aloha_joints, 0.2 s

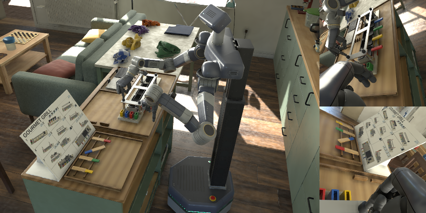R joints 21 56 -58 82 56 -63 -6, 573 19 142, 8 17 -98, 65 74 18, 0, tips 21 44 80, 17 48 125, 6 44 74, -10 40 67, -22 38 60. L joints 82 70 -60 103 108 -101 -51, 363 309 230, -1 0 -100, -26 97 0, 66, tips 15 -6 125, 24 -88 126, 6 -87 125, -10 -40 66, -21 -39 59. Torso joints 606. Base. Camera 260 1539 1154, 4 -82 -58, -100 -7 3
[1.427, 1.226, -1.055, 1.790, 1.882, -1.770, -0.889, 0.69, 0.015, -0.006, 0.125, 0.024, -0.088, 0.126, 0.006, -0.087, 0.125, -0.010, -0.040, 0.066, -0.021, -0.039, 0.059, 0.361, 0.970, -1.017, 1.424, 0.973, -1.103, -0.098, 0.00, 0.021, 0.044, 0.080, 0.017, 0.048, 0.125, 0.006, 0.044, 0.074, -0.010, 0.040, 0.067, -0.022, 0.038, 0.060, 0.606, 0.000, 0.000, 0.000]

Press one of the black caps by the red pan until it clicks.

[1.434, 1.224, -1.053, 1.798, 1.884, -1.772, -0.888, 0.69, 0.015, -0.005, 0.125, 0.024, -0.088, 0.126, 0.006, -0.087, 0.125, -0.010, -0.040, 0.066, -0.021, -0.039, 0.059, 0.375, 0.970, -1.028, 1.527, 0.940, -1.161, -0.014, 0.00, 0.021, 0.044, 0.080, 0.017, 0.047, 0.125, 0.006, 0.044, 0.074, -0.010, 0.040, 0.067, -0.022, 0.038, 0.060, 0.607, 0.000, 0.000, 0.000]
